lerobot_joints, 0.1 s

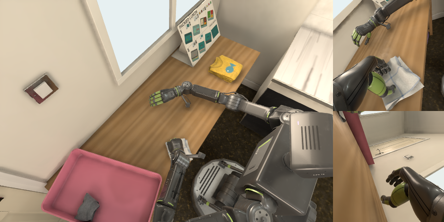R joints 54 15 -39 48 130 -47 -122, 690 -30 48, 66 57 -49, -10 71 69, 41, tips 15 19 125, 21 75 125, 4 75 125, -13 75 122, -28 77 109. L joints 105 52 -119 126 62 -38 42, 411 112 16, 0 -2 -100, -69 72 -1, 43, tips 14 -18 124, 21 -76 125, 4 -76 125, -13 -76 122, -27 -78 109. Torso joints 286. Base. Camera 275 387 980, 30 -39 -87, -80 -60 -1
{"right_j1.pos": 53.7, "right_j2.pos": 15.3, "right_j3.pos": -38.9, "right_j4.pos": 48.1, "right_j5.pos": 130.2, "right_j6.pos": -46.6, "right_j7.pos": -122.3, "right_grip.pos": 43, "right_thumb_x.pos": 15.2, "right_thumb_y.pos": 18.7, "right_thumb_z.pos": 124.5, "right_index_x.pos": 21.0, "right_index_y.pos": 75.4, "right_index_z.pos": 125.3, "right_middle_x.pos": 4.3, "right_middle_y.pos": 75.0, "right_middle_z.pos": 125.5, "right_ring_x.pos": -12.7, "right_ring_y.pos": 75.3, "right_ring_z.pos": 121.6, "right_little_x.pos": -27.5, "right_little_y.pos": 77.4, "right_little_z.pos": 108.8, "left_j1.pos": 105.2, "left_j2.pos": 51.7, "left_j3.pos": -119.4, "left_j4.pos": 126.1, "left_j5.pos": 61.9, "left_j6.pos": -38.4, "left_j7.pos": 42.2, "left_grip.pos": 45, "left_thumb_x.pos": 14.1, "left_thumb_y.pos": -17.8, "left_thumb_z.pos": 124.0, "left_index_x.pos": 20.5, "left_index_y.pos": -75.9, "left_index_z.pos": 125.4, "left_middle_x.pos": 4.2, "left_middle_y.pos": -76.2, "left_middle_z.pos": 125.4, "left_ring_x.pos": -12.8, "left_ring_y.pos": -75.7, "left_ring_z.pos": 121.8, "left_little_x.pos": -27.4, "left_little_y.pos": -77.9, "left_little_z.pos": 109.5, "t1.pos": 285.6, "forward.pos": 0.0, "left.pos": 0.0, "turn_left.pos": 0.0}

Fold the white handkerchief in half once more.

{"right_j1.pos": 53.7, "right_j2.pos": 15.3, "right_j3.pos": -38.9, "right_j4.pos": 48.1, "right_j5.pos": 130.2, "right_j6.pos": -46.6, "right_j7.pos": -122.3, "right_grip.pos": 43, "right_thumb_x.pos": 15.2, "right_thumb_y.pos": 18.8, "right_thumb_z.pos": 124.5, "right_index_x.pos": 21.0, "right_index_y.pos": 75.2, "right_index_z.pos": 125.3, "right_middle_x.pos": 4.3, "right_middle_y.pos": 75.0, "right_middle_z.pos": 125.5, "right_ring_x.pos": -12.7, "right_ring_y.pos": 75.4, "right_ring_z.pos": 121.6, "right_little_x.pos": -27.5, "right_little_y.pos": 77.6, "right_little_z.pos": 108.8, "left_j1.pos": 101.9, "left_j2.pos": 51.2, "left_j3.pos": -116.0, "left_j4.pos": 128.7, "left_j5.pos": 52.5, "left_j6.pos": -46.8, "left_j7.pos": 58.6, "left_grip.pos": 45, "left_thumb_x.pos": 14.9, "left_thumb_y.pos": -18.5, "left_thumb_z.pos": 124.0, "left_index_x.pos": 20.5, "left_index_y.pos": -74.9, "left_index_z.pos": 125.4, "left_middle_x.pos": 3.9, "left_middle_y.pos": -76.8, "left_middle_z.pos": 125.7, "left_ring_x.pos": -12.8, "left_ring_y.pos": -75.8, "left_ring_z.pos": 121.7, "left_little_x.pos": -27.4, "left_little_y.pos": -78.1, "left_little_z.pos": 109.5, "t1.pos": 285.5, "forward.pos": -0.2, "left.pos": 0.2, "turn_left.pos": 0.0}
